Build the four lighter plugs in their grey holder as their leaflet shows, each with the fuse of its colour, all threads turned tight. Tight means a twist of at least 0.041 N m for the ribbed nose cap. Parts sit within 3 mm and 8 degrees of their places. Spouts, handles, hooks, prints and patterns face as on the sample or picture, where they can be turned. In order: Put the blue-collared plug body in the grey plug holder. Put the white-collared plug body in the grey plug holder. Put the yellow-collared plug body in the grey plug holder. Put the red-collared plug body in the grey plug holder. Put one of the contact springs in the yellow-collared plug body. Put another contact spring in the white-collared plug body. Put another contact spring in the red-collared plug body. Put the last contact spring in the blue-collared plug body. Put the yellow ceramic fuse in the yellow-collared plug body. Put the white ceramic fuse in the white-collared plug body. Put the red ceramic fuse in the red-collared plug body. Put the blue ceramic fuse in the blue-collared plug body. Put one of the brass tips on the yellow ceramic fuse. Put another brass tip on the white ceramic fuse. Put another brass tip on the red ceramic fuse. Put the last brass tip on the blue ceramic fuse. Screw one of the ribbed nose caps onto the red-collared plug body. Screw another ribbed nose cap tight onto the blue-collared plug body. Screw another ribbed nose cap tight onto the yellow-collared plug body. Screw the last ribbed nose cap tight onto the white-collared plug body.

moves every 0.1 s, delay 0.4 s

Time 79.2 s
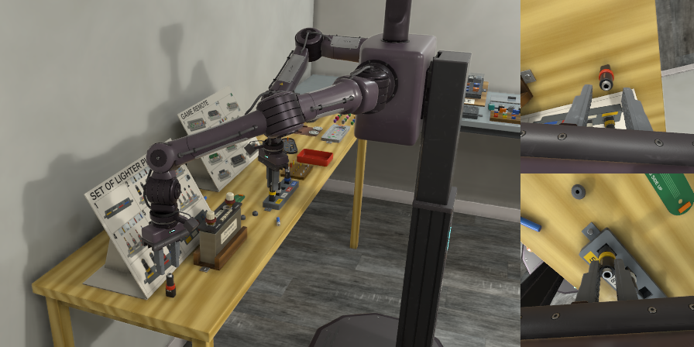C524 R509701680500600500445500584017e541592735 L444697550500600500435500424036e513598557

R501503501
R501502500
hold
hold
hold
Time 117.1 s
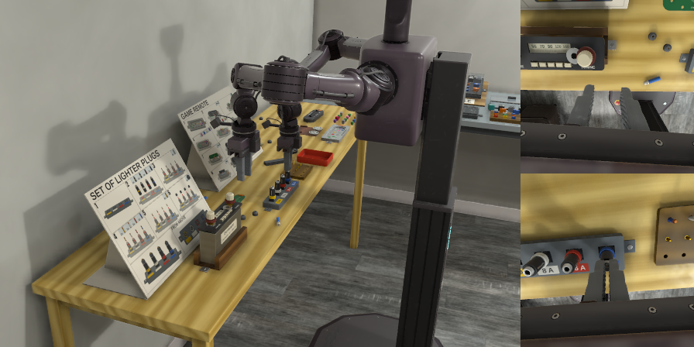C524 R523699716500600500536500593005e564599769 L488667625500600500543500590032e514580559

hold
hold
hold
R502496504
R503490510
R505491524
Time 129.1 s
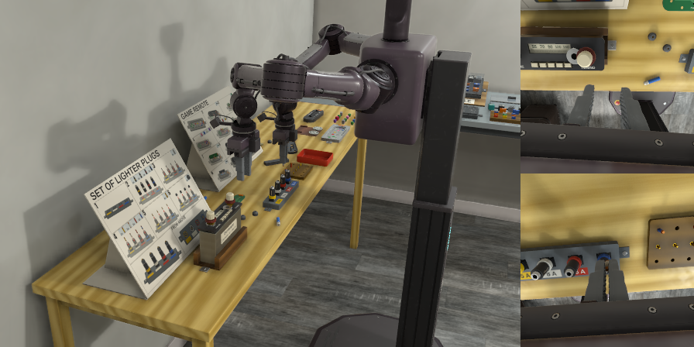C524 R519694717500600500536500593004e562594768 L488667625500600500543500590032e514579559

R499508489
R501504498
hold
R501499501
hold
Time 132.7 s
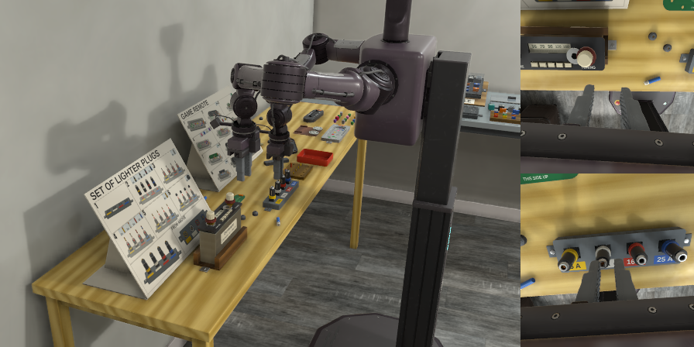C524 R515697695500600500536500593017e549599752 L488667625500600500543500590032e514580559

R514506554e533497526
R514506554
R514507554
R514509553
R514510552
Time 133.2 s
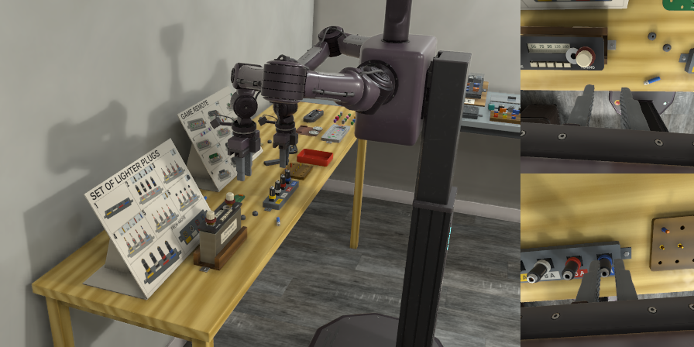C524 R521697722500600500536500593017e564595769 L488667625500600500543500590032e514580559

R512514543
R507521527
R504521513e497507499
R501515504501500501500e495503498
R500508499
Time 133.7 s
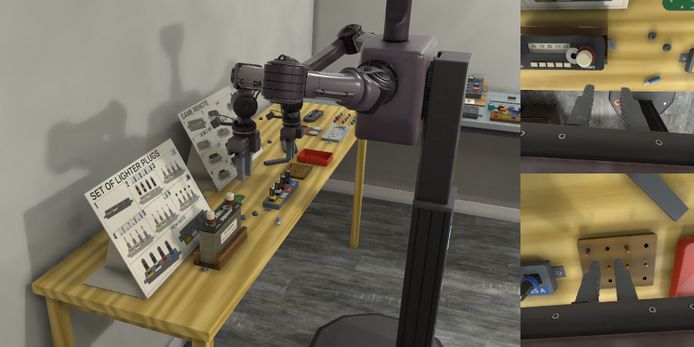C524 R527703751500600500536500593017e583595780 L488667625500600500543500590032e514580559

hold
hold
R501499500
hold
R501500500500500500483
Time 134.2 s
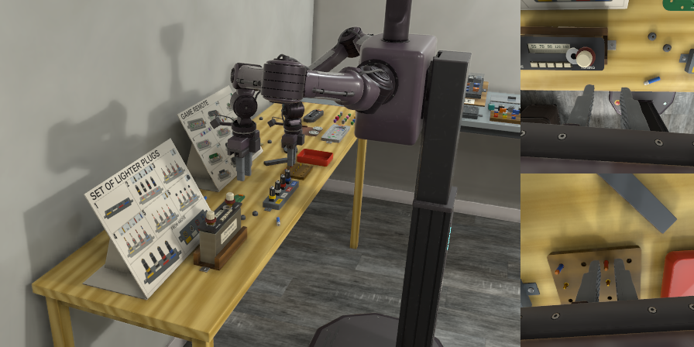C524 R528711757500600500536500593017e584598781 L488667625500600500543500590032e514580559

hold
hold
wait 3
R501499500
hold
R501493500
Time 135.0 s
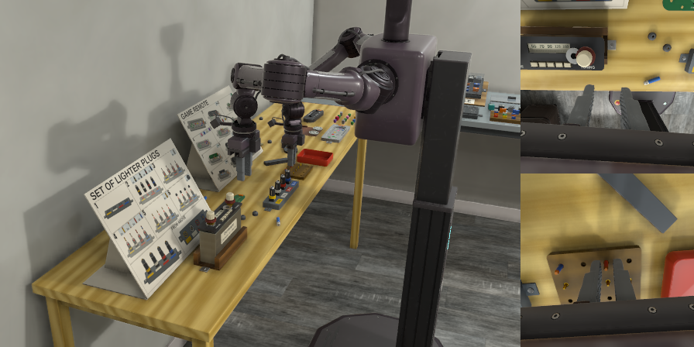C524 R528711757500600500536500593007e584598781 L488667625500600500543500590032e514580559

R501483499
R499473489
R496467473
R492470457
R489480446500500499500
R489488440e460497480
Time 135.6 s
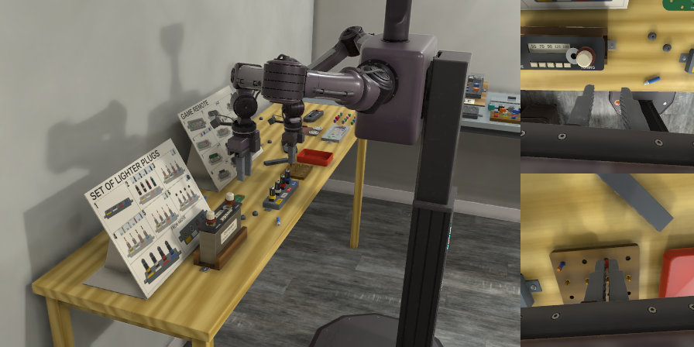C524 R528708757499600500536500593004e585597781 L488667625500600500543500590032e514580559

R489491438e459498477
R489491441e460501473
R490492443e462502471
R492497454e469504473
R495505470e479505480
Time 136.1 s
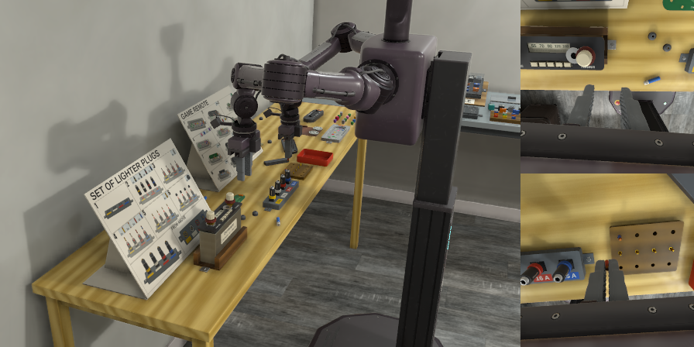C524 R524695732500600500536500593004e574593776 L488667625500600500543500590032e514580559

R499508486e490506490
R501504496
hold
hold
hold
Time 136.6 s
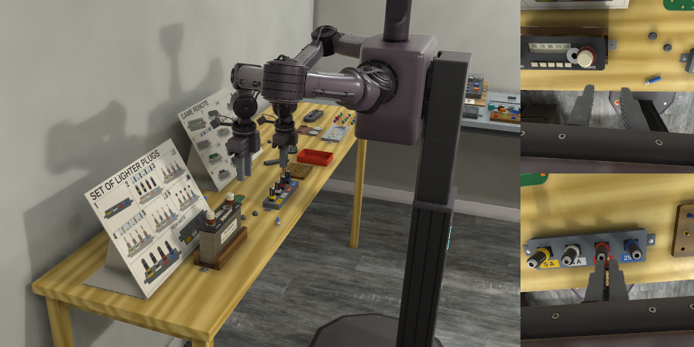C524 R519693705500600501536499593004e556594761 L488667625500600500543500590032e514579559

R501501501
R501503501
R501505501
R501505501
R501505501
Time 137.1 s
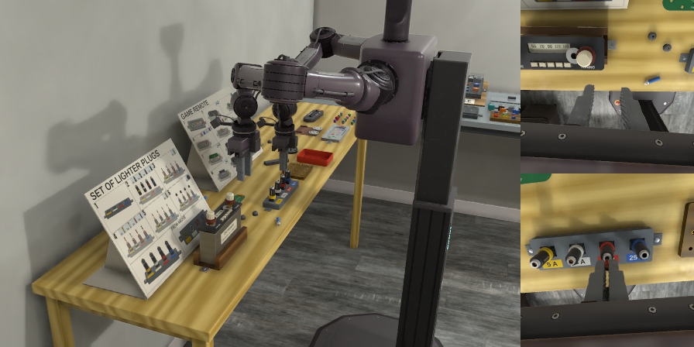C524 R519694704500600500536500593004e555595760 L488667625500600500543500590032e514580559

R501505501
R502505500
R502505500
R501504500
hold
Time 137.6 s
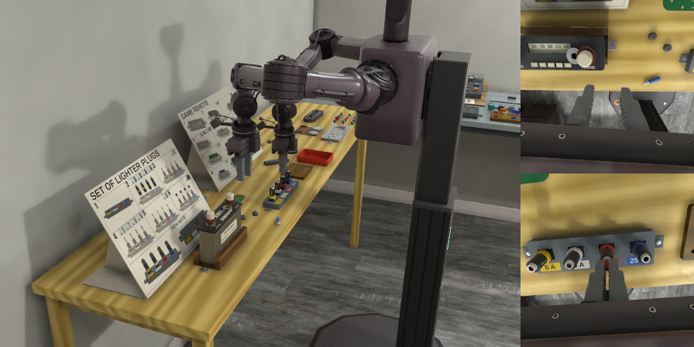C524 R518697704500600500536500593004e555596760 L488667625500600500543500590032e514580559

hold
hold
R501499501500500501513
hold
hold
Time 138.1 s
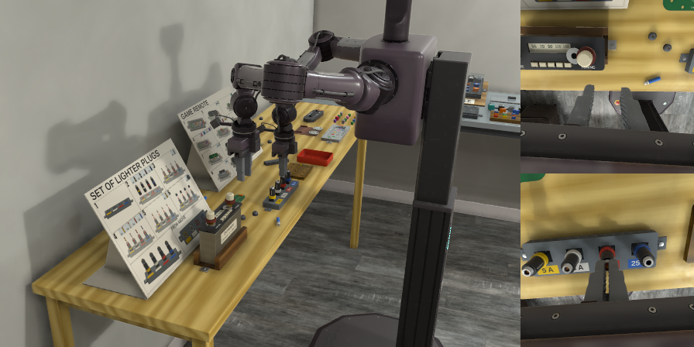C524 R519699704500600500536500593004e555598760 L488667625500600500543500590032e514580559

hold
hold
hold
R502496503
R503490507
R504490519
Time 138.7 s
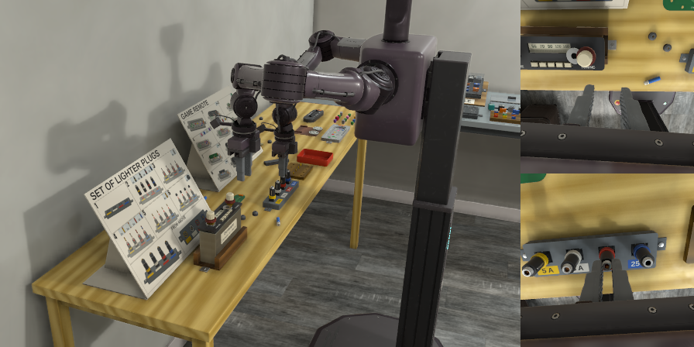C524 R518699704499600500536500593017e555598760 L488667625500600500543500590032e514580559

R505496535
R507502546
R508507552
R508511553e527498519
R507515551
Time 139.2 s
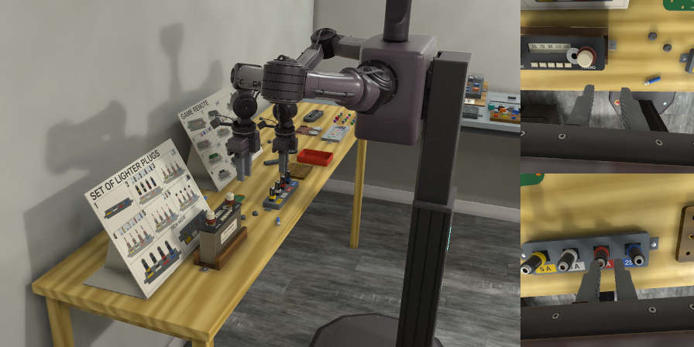C524 R519696708499600500536500593017e558596763 L488667625500600500543500590032e514580559

R505519540
R504524524
R502522511
R502515503
R501508500
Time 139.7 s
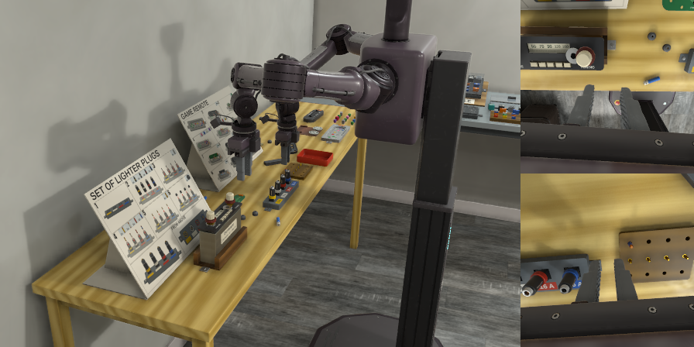C524 R522701736499600500536500593017e573595775 L488667625500600500543500590032e514579559

R501503499
hold
hold
hold
hold
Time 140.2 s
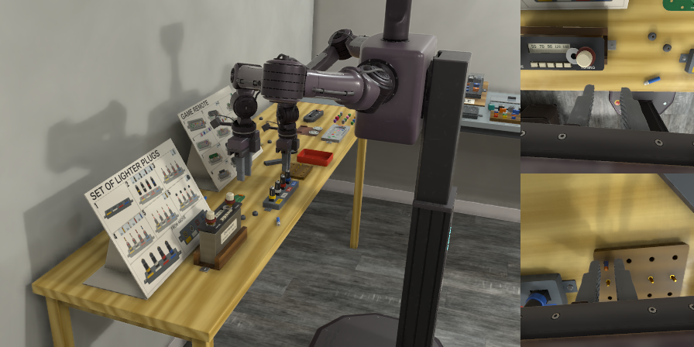C524 R523711743500600500536500593017e575600776 L488667625500600500543500590032e514579559

hold
R500499499
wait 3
R501500500500500500483
hold
hold
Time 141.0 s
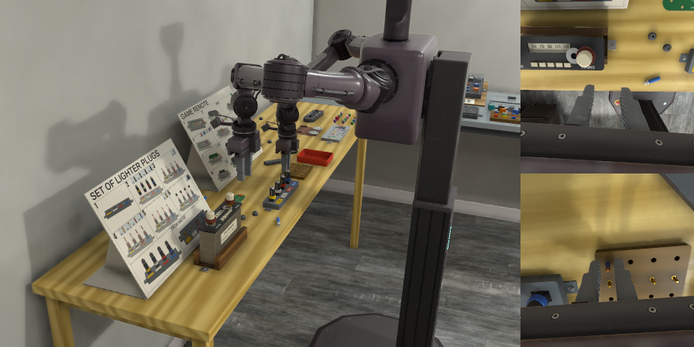C524 R522711742499600500536500593017e574600776 L488667625500600500543500590032e514579559

hold
R501499500
hold
R502495500
R502487500
R501478496500500499500
R501469487
R501467475
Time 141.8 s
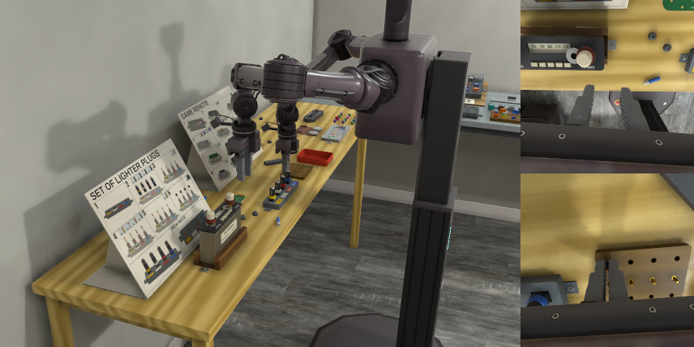C524 R522711742500600500536500593004e574600776 L488667625500600500543500590032e514579559

R501473462
R501480456e477492485
R501487457
R502495466
R501502479
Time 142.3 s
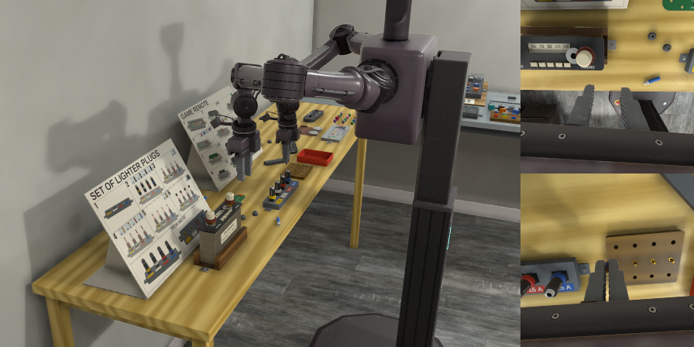C524 R523698737500600500536500593004e575594776 L488667625500600500543500590032e514579559

R501506491
hold
hold
hold
hold
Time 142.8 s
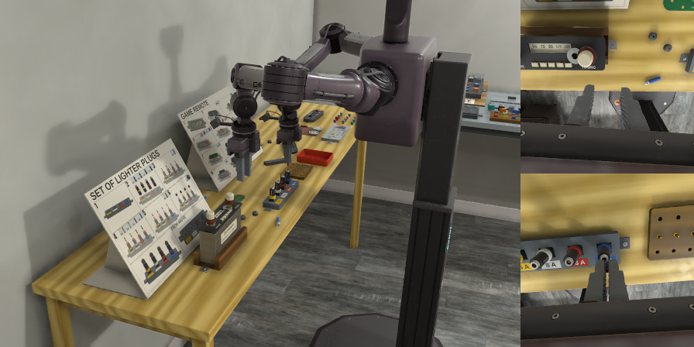C524 R523693717501600501536499593004e564593769 L488667625500600500543500590032e514580559

R501501500
R501503500500500501500
R501505500
R501505500
R501505500
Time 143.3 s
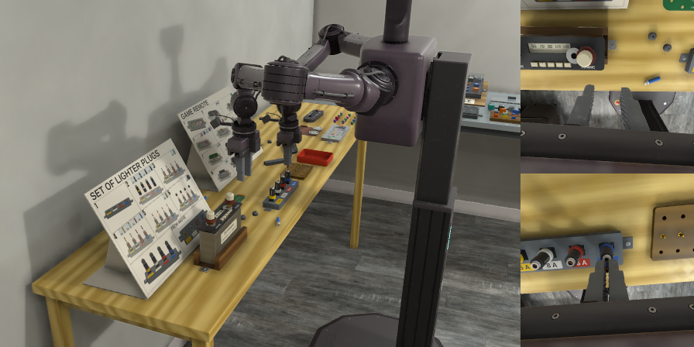C524 R523694716500600500536500593004e564594769 L488667625500600500543500590032e514580559

R501505500
R501505500
R501505501
R501503501
hold
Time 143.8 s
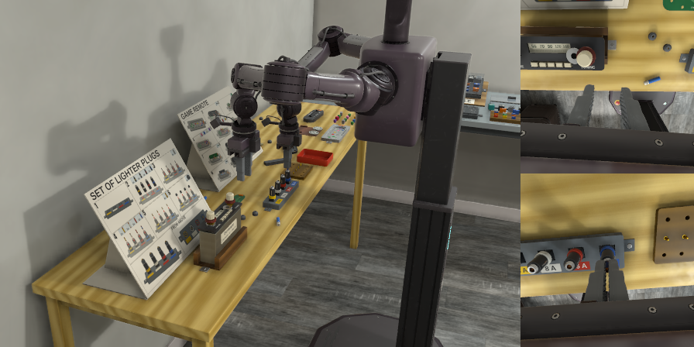C524 R523697716500600500536500593004e563595769 L488667625500600500543500590032e514580559

R502500500
hold
hold
hold
hold
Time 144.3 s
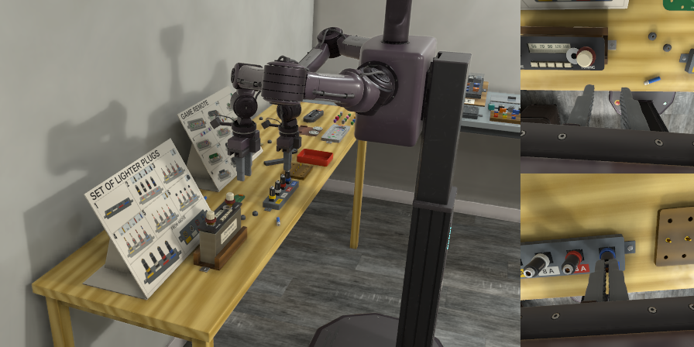C524 R523699716500600500536500593004e563596768 L488667625500600500543500590032e514580559

hold
R501499501
hold
hold
R501500500500501500513
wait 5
R502498501
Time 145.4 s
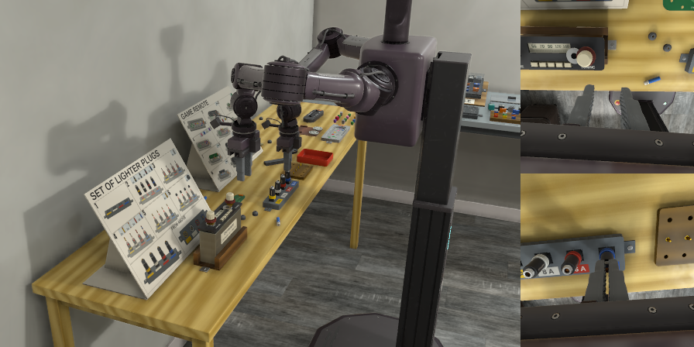C524 R523699716500600500537500593004e563597768 L488667625500600500543500590032e514580559

R503494505
R505491512
R509497526
R513507538e525498517
R515517544
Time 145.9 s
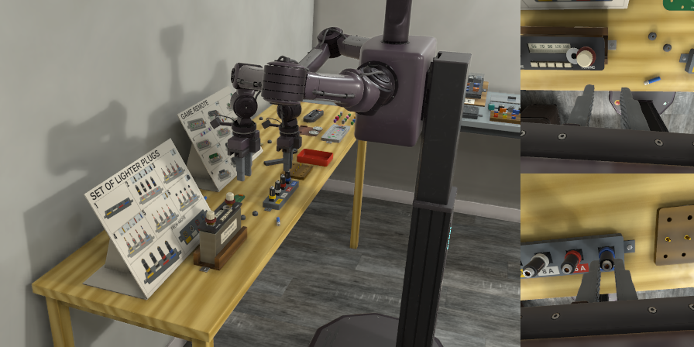C524 R523699717500600500537500593017e563596769 L488667625500600500543500590032e514580559

R514523542
R510526527
R504525513
R502520504
R501512500
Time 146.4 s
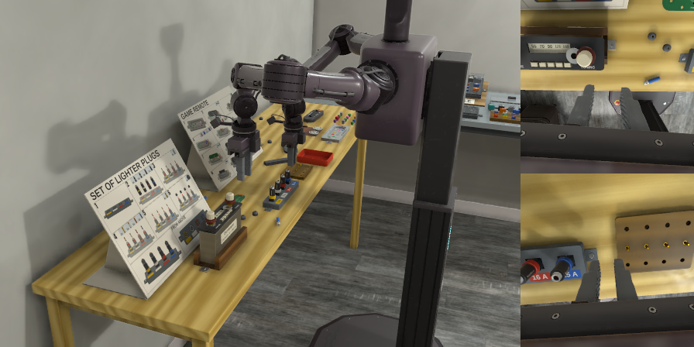C524 R528702734500600500537500593017e575595776 L488667625500600500543500590032e514580559

R501505499
hold
hold
R501499500500500500483
hold
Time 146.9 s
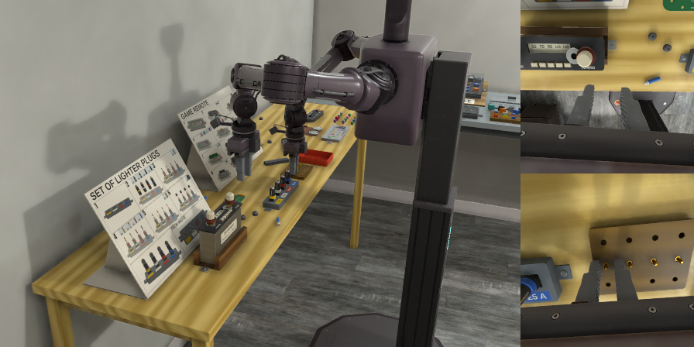C524 R530713740500600500537500593017e578601778 L488667625500600500543500590032e514580559

hold
hold
hold
hold
R501498500
R501490500
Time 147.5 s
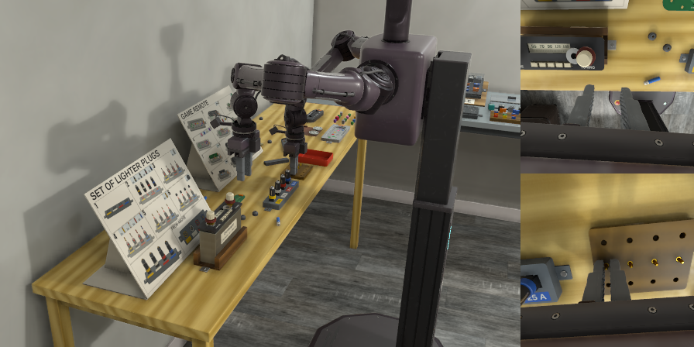C524 R530713740500600500537500593003e578601778 L488667625500600500543500590032e514580559

R500479497500499500500
R496469485
R491464471e483483491
R486471457500500500500e470489483
R482482448e460496474
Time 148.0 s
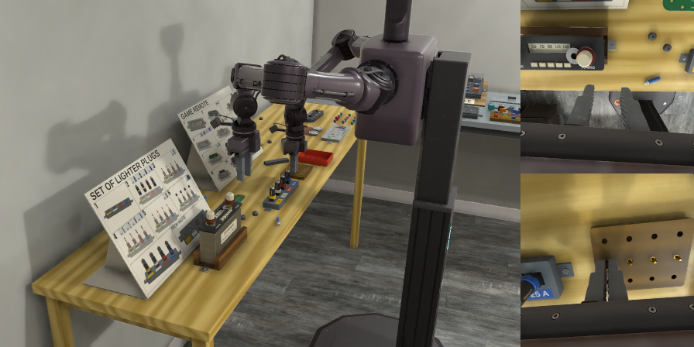C524 R530710740500600500537500593003e578600778 L488667625500600500543500590032e514580559

R481489444
R480490443
R481493443
R481494444
R483495447
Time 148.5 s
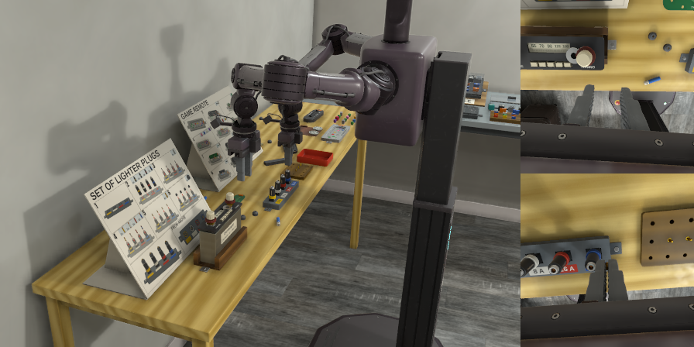C524 R523696719500600500536500593003e567594771 L488668625500600500543500590032e514580559

R484497452e474498458
R489504466e481491465
R494509482
R498507494
R501502500
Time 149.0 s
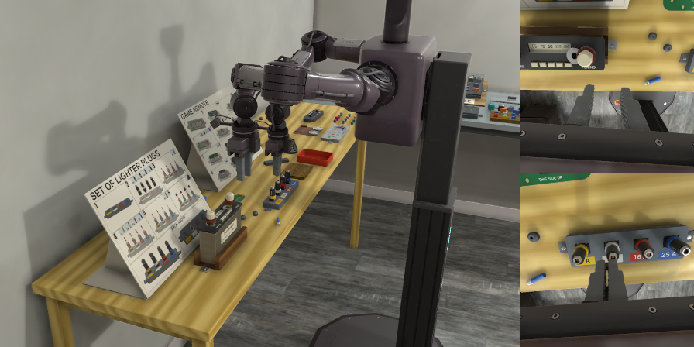C524 R512693687500600500536500593003e547596749 L488667625500600500543500590032e514580559

hold
hold
hold
R501501500
R501503501
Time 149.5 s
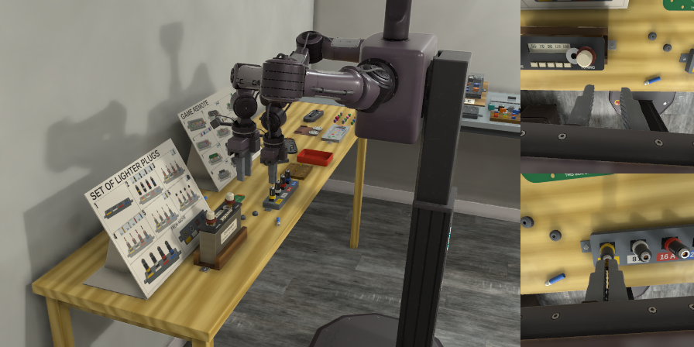C524 R509695680500600500536500593003e542595739 L488667625500600500543500590032e514579559

R502505501
R502505501
R501504501
R501503500
hold
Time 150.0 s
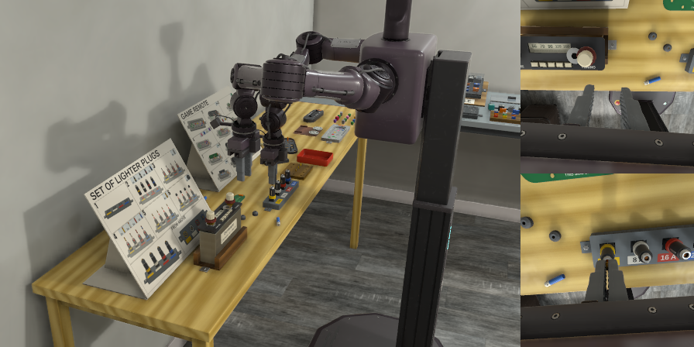C524 R509696680500600500536500593003e542595739 L488667625500600500543500590032e514579559

hold
hold
R501499501500500500513
hold
hold
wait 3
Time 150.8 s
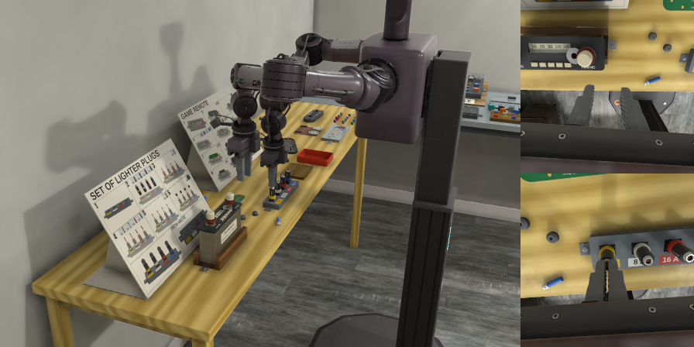C524 R509698680500600500536500593003e542597738 L488667625500600500543500590032e514579559

R502495502
R504487506
R508486519
R515493537
R520500550
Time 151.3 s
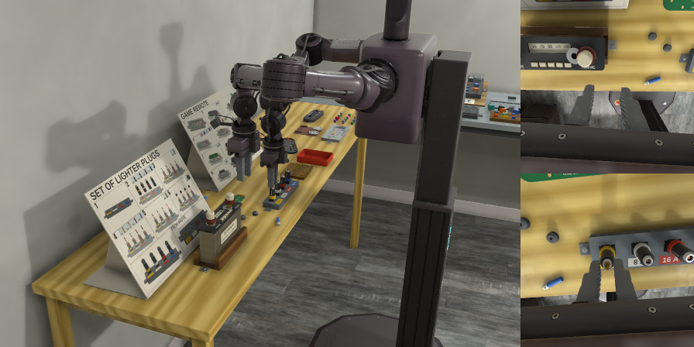C524 R509698680500600500536500593016e542597738 L488667625500600500543500590032e514579559

R521503556
R521505557e532495539
R522506556e534494535
R522507555
R522508556
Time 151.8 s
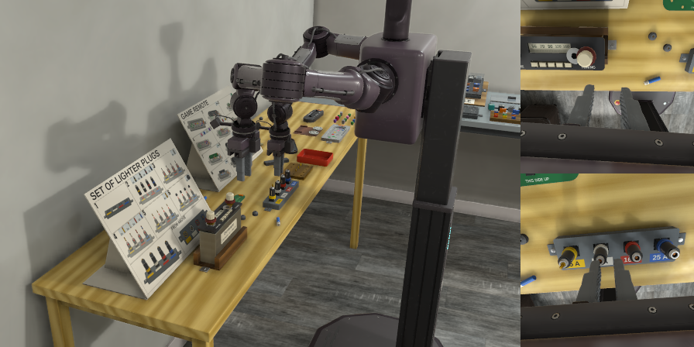C524 R516695698500600500536500593016e549593752 L488667625500600500543500590032e514579559

R521511556
R520514555
R517520545e531515516
R512527528e516518507
R506527513
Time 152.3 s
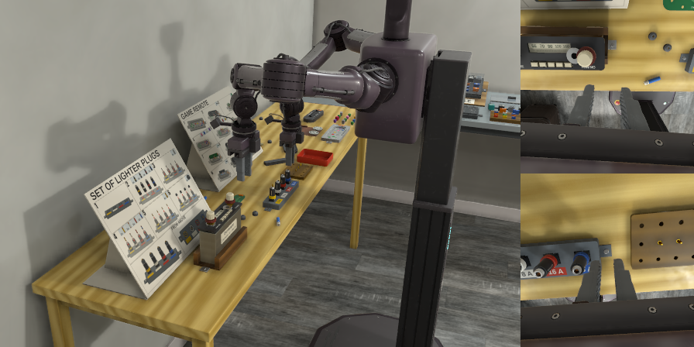C524 R526699729500600500536500593016e569591773 L488667625500600500543500590032e514579559

R501518504
R501510500
hold
hold
hold
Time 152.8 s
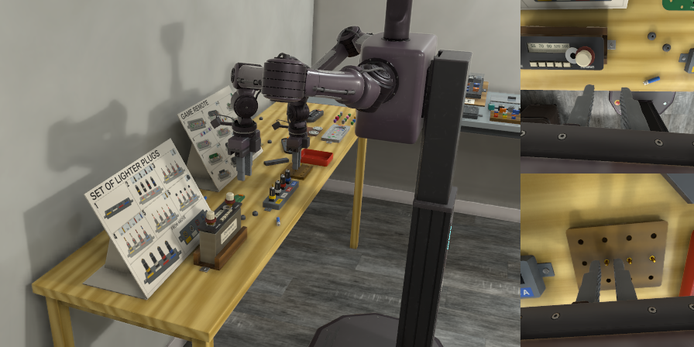C524 R532711747500600500536500593016e583597780 L488667625500600500543500590032e514579559

hold
R500499500500500500484
hold
R501500499
hold
hold
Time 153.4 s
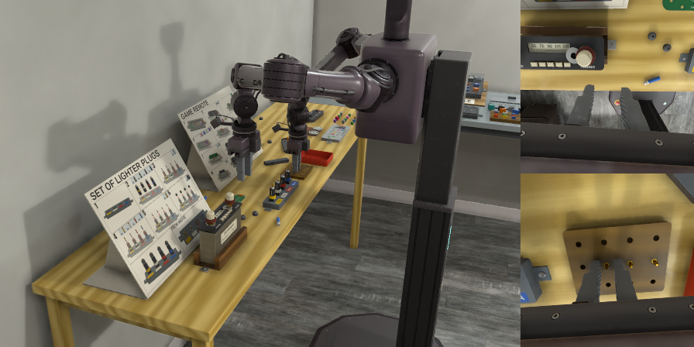C524 R533713747500600500536500593016e582599780 L488667625500600500543500590032e514579559

hold
R501494500
R501485500
R498476493
R495468481
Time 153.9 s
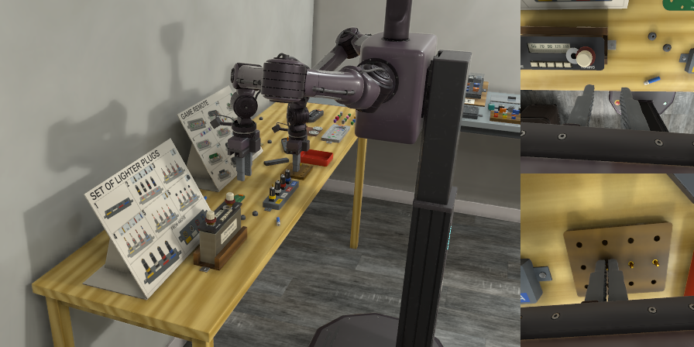C524 R532713747500600500536500593003e582599780 L488667625500600500543500590032e514579559

R490469468
R485478456
R482486449e459495478
R482490447
R482491447
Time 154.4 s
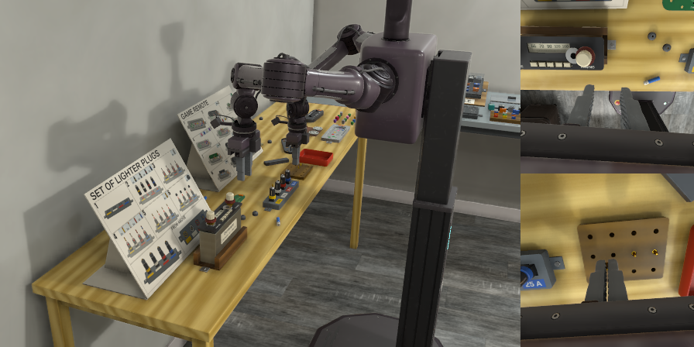C524 R531703743500600500536500593002e582595780 L488667625500600500543500590032e514579559

R483492447
R484492449
R484494452
R487500463
R493506477e485504480
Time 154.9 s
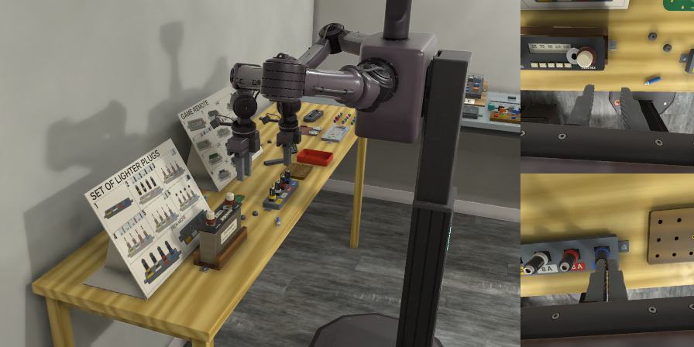C524 R522695716500600500536500593002e562593768 L488667625500600500543500590032e514579559

R498507490
R500503498
hold
hold
hold
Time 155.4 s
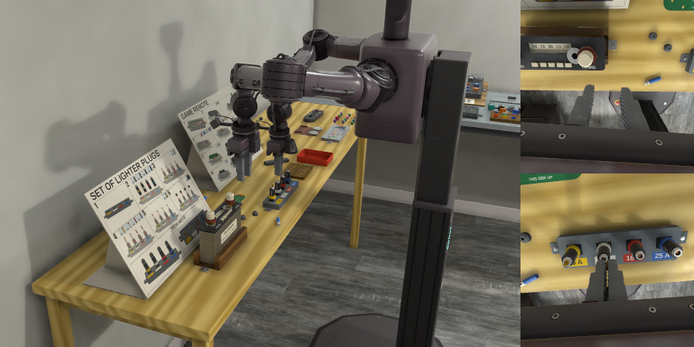C524 R514694693500600500536499593002e548596751 L488668625500600500543500590032e514579559

R501501500
R501503501
R502504502
R502504501
R502504501
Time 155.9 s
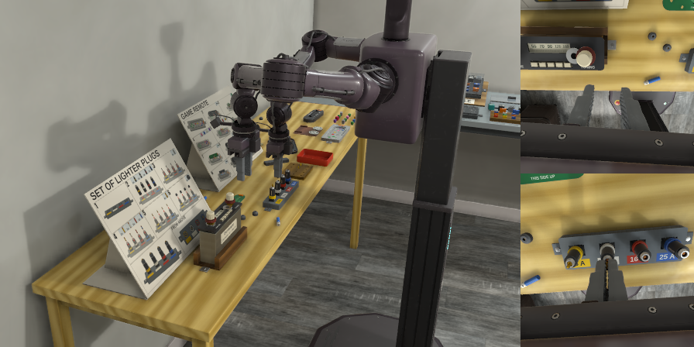C524 R514695692500600500536500593002e548596750 L488667625500600500543500590032e514579559

R501504500
R501503500
hold
hold
hold
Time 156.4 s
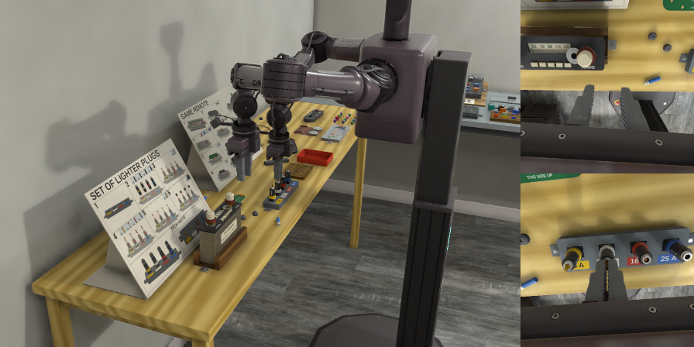C524 R514698692500600500536500593002e547597750 L488667625500600500543500590032e514579559

R501499501500501500514
hold
hold
hold
hold
hold
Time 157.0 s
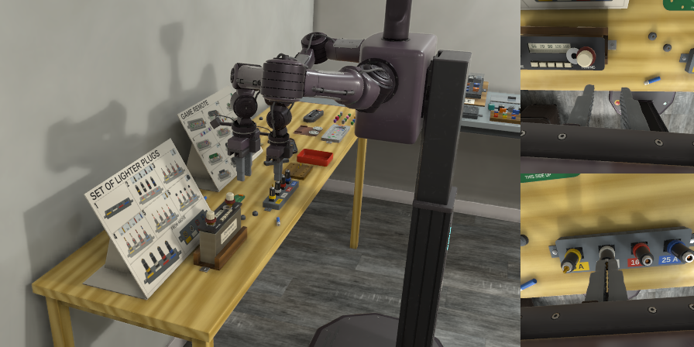C524 R514698692500600500536500593002e547598750 L488667625500600500543500590032e514579559

R502495502
R503488504
R507487516
R514493534
R518500547
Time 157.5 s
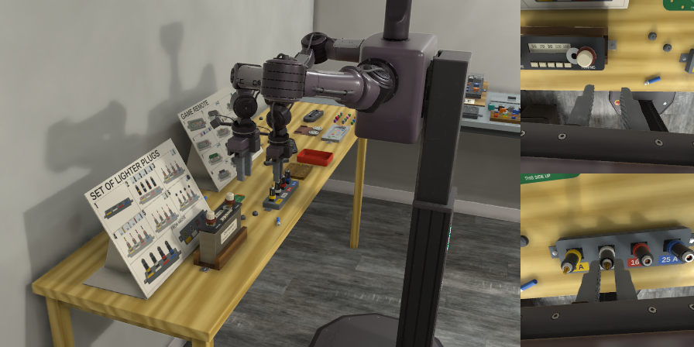C524 R514698692500600500537500593016e547598750 L488667625500600500543500590032e514579559

R520505552
R521507553e536496533
R520508553e536495528
R520508552
R521508553
